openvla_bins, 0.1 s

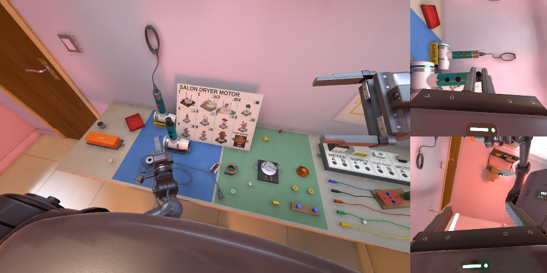R 227 -53 290, -97 -2 25, -9 96 -28, 110. L -203 20 647, -32 -80 50, 12 -56 -82, 11. Base. Camera 757, 0 -59 -81

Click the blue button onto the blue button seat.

128 128 128 128 128 128 255 128 128 128 128 128 128 15 126 125 128
